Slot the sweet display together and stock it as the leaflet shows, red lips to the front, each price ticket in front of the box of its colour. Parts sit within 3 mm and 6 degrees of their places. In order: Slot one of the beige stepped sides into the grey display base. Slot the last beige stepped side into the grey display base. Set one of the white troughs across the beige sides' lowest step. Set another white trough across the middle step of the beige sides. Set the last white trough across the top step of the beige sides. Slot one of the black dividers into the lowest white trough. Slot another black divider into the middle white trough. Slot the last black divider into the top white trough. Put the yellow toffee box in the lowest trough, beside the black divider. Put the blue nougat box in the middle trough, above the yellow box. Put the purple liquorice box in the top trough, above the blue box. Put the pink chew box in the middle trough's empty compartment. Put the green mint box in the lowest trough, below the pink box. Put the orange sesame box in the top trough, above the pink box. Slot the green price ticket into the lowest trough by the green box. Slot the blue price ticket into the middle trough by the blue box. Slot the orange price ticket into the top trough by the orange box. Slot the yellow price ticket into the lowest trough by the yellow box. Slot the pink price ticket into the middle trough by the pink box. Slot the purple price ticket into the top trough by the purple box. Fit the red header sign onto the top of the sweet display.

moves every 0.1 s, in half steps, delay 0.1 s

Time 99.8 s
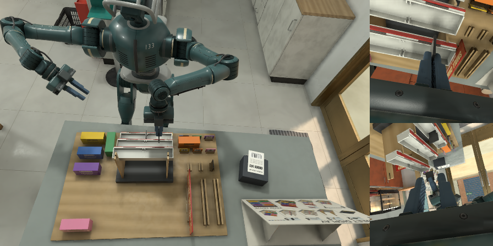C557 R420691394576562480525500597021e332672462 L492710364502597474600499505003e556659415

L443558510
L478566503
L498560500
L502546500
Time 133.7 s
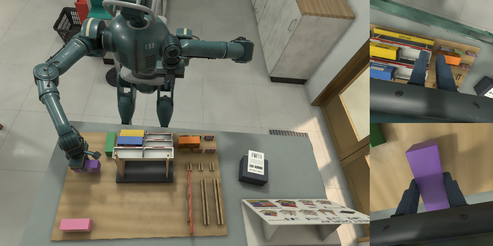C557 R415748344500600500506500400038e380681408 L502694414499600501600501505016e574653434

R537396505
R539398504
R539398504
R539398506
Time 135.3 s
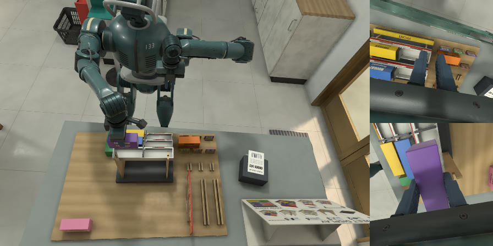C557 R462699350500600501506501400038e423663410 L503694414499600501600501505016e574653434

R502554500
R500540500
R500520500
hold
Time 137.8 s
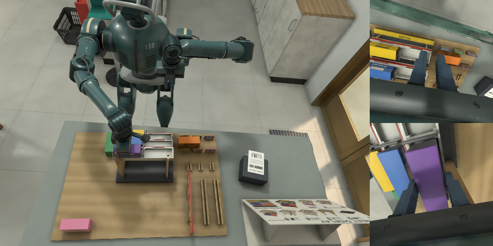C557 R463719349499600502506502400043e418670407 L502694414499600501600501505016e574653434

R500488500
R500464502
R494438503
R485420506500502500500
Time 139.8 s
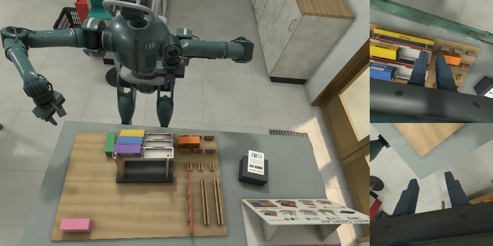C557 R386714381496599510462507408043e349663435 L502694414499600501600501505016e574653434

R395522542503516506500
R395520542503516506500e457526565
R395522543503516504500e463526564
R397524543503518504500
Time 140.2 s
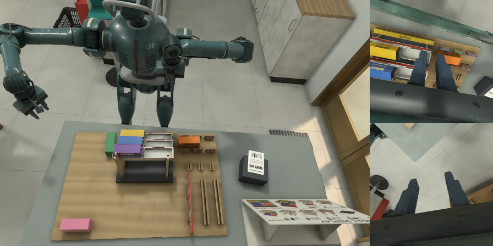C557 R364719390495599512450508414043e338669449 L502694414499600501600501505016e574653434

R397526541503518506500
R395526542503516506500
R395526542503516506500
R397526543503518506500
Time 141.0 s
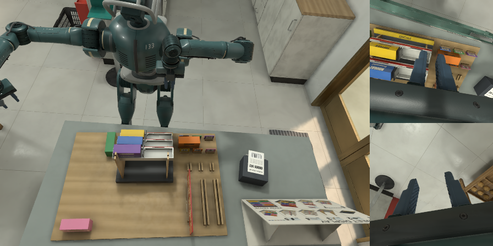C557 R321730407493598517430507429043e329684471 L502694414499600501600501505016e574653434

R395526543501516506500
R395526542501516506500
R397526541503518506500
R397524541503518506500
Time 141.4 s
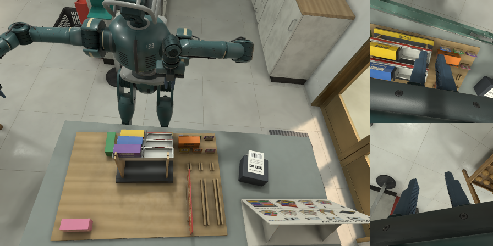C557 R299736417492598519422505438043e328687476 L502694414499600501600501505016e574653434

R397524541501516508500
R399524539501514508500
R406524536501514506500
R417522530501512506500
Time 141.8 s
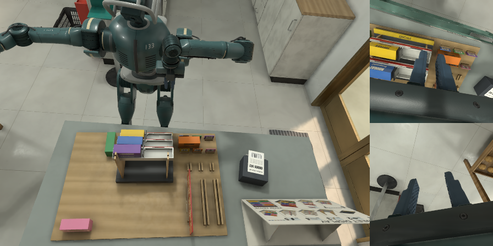C557 R278741426491597522415503448043e328687474 L502694414499600501600501505016e574653434

R433518524501510506500
R448512516499508504500
R467508509499506504500
R484504502
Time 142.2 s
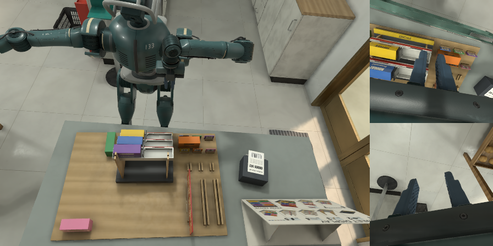C557 R265745431490597522411501455043e330686464 L502694414499600501600501505016e574653434

hold
hold
hold
B500500503
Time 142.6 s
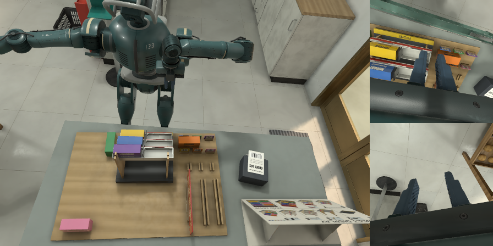C557 R263745431489597523411501455043e330687462 L502694414499600501600501505016e574653434

B500499512
B499497526
B499495541
B498493553
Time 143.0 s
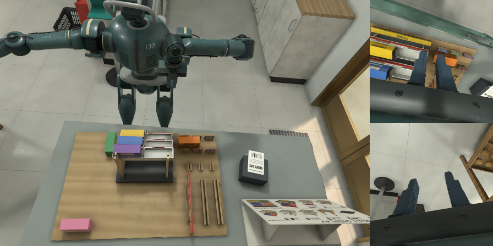C557 R266745421488597522413500451043e331687457 L505694417499600501600501510016e575653438

B498492563
B498491570
B499491575
B499491576
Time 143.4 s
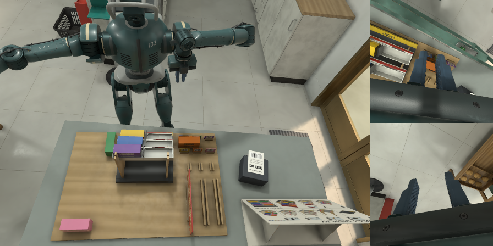C557 R279745386484597519424500435043e336687435 L515694427499600501596501528016e580653459

B498491575
B498491572
B498492566
B499493557
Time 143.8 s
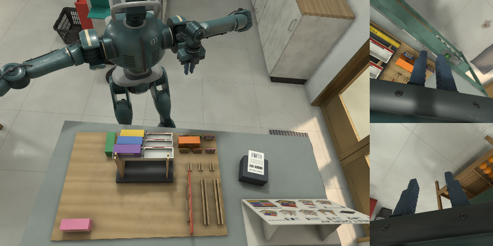C557 R303745350480597516440501420043e347687409 L524694440499600500587501548016e580653486

B499494545
B499496532
B499498518
B500499509
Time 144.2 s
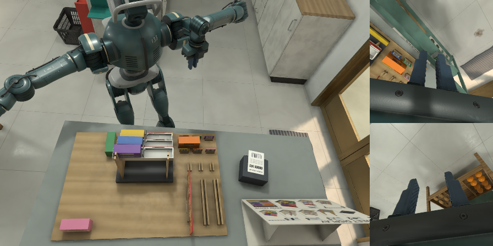C557 R319745331478597513450501414043e357687394 L528694448499600500581501559016e577653503

B499499512
B498498524
B497497539
B496496551
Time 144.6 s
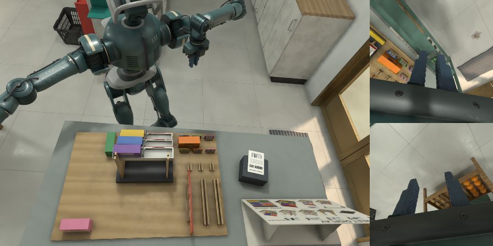C557 R326745325478597512454501411043e361687391 L529694452499600500578500563016e576653508

B494495562
B493494570
B493493575
B494493576
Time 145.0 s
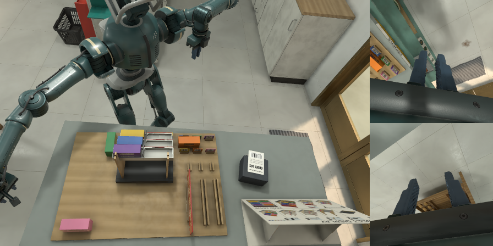C557 R356745305476597508471500404043e377687377 L532694468499600500565501576016e568653530

B494493575
B494493572
B494494566
B495495558
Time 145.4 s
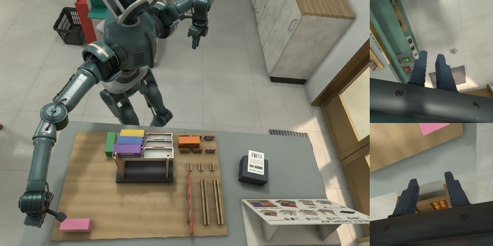C557 R395745289475597502493501400043e400687363 L531694486499600500547501588016e553653555

B496496547
B497497534
B498499519
hold
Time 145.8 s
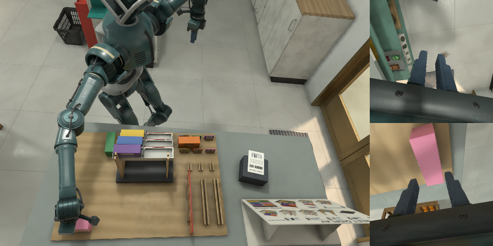C557 R419745284475597499505501400043e416687358 L529694497499600500535501594016e540653569

hold
hold
hold
hold
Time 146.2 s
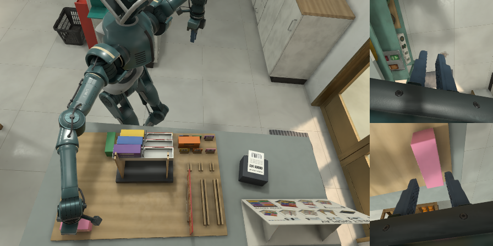C557 R419745284475597499506500400043e417687358 L529694497499600500535501594016e539653570

R498510500500500500509
R496520501
R498518500
R500506500500498500500
hold
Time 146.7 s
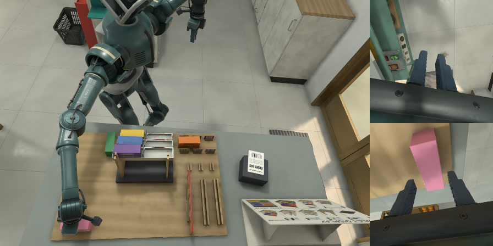C557 R419748284475597499506501400052e417688358 L529694497499600500535501594016e539653570

hold
hold
hold
R496500501500502500500
R492500499
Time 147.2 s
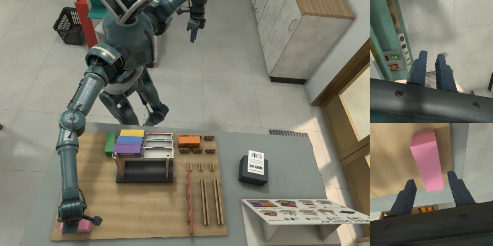C557 R419748284475597499507500400052e417688358 L529694497499600500535501594016e539653570

R492508499502502500500
R498518500
R500532500
R500542500
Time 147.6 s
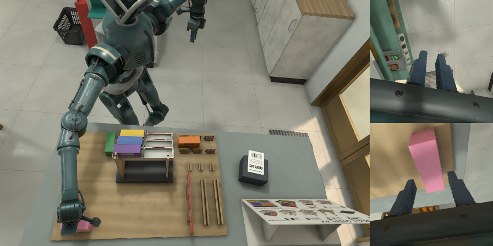C557 R418750284475597500505501400052e418688357 L529694497499600500535501594016e539653570

R500542500
R502536500
R500522500
R500512500
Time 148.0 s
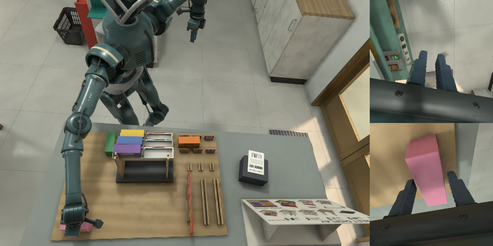C557 R418758284475597500505501400052e420692357 L529694497499600500535501594016e539653570

hold
hold
hold
R500500500500500500460
R498500500500500500460
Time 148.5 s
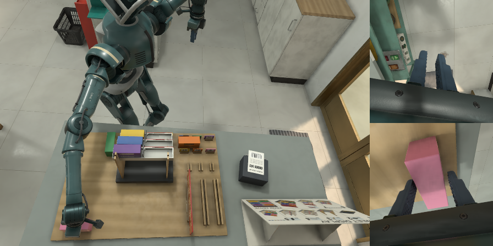C557 R418759284475597500505501400052e421693357 L529694497499600500535501594016e539653570

R500500500500500500460
R500500500500500500460
hold
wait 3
R500482500
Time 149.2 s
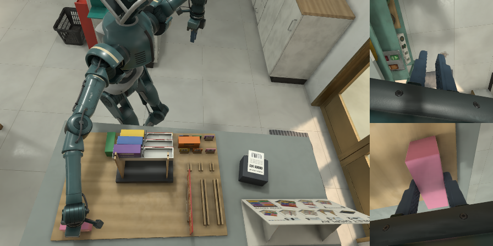C557 R418759284475597500505501400038e421693357 L529694497499600500535501594016e539653570

R502460502
R515440508
R533430517
R557428528
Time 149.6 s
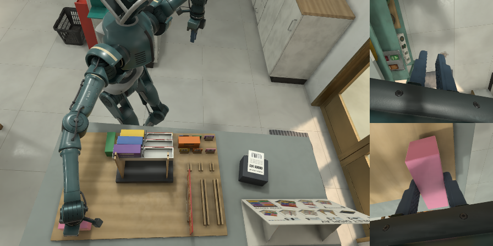C557 R419752285475597500505501400038e417689357 L529694497499600500535500594016e539653570

R574430540
R584434547
R586438552500502500500
R585442556
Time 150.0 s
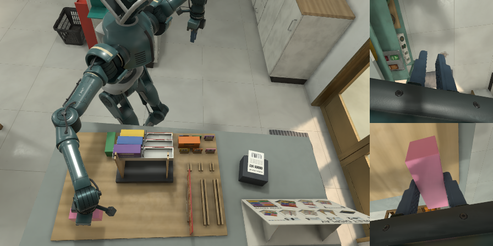C557 R433737292475597499506501400038e412685359 L529694497499600500535500594016e539653570

R583442559
R580440561
R580440565e520476499
R577440568502500500500e524472499
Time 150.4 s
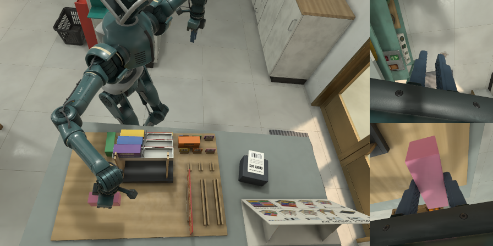C557 R450725304475597499505500400038e414682358 L529694497499600500535500594016e539653570

R573440570e526470500
R571440575e525458504
R568438577e525442508
R562436578e526434512
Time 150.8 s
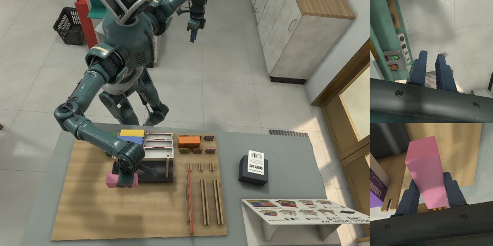C557 R466712319475597499505500400038e419675359 L529694497499600500535500594016e539653570

R558442580e527438516
R559454586e528452514
R558468593e528462512
R557484599e528470510
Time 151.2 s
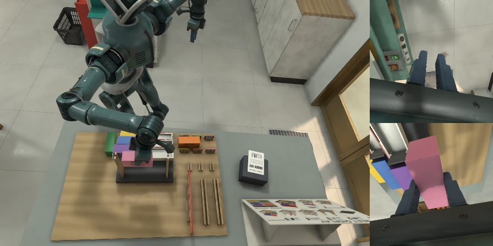C557 R478700336475597499505500400038e424663361 L529694497499600500535500594016e539653570

R553498603502502498500e527478508
R549516602e527486506
R542534595504500499500e527492504
R531564572e522506499
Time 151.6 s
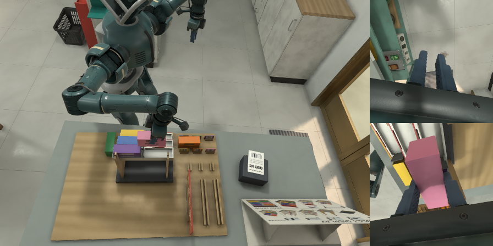C557 R489699357475597499504500400038e430658363 L529694497499600500535500594016e539653570

R519588548e513518492
R510592525
R504580512
R503562504
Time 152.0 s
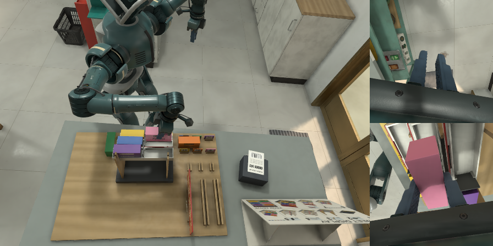C557 R494715368474597500505501400038e434660362 L529694497499600500535501594016e539653570

R500546500
R500524500
R500508500
hold
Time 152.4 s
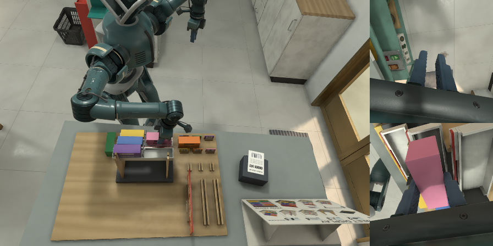C557 R494725368475597501504502400038e434664361 L529694497499600500535501594016e539653570

hold
R501500496498500502500
R501502492496498503500
R501504494496498503500
R500504498
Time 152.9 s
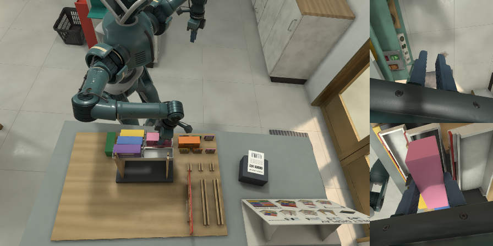C557 R494725368474597499505501400038e435664361 L529694497499600500535501594016e539653570

R500504500
R500504500
R500506500
R500508500
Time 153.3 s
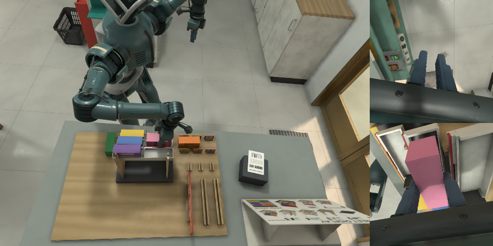C557 R494726367473596498505500400038e435664361 L529694497499600500535501594016e539653570

R500512500
R500516500
R500520500e501516496
R500522502e501520494
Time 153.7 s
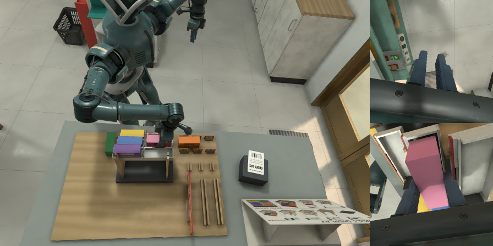C557 R494729367473596498505500400038e435665361 L529694497499600500535501594016e539653570

R500516502
R500508500
R500504500
hold
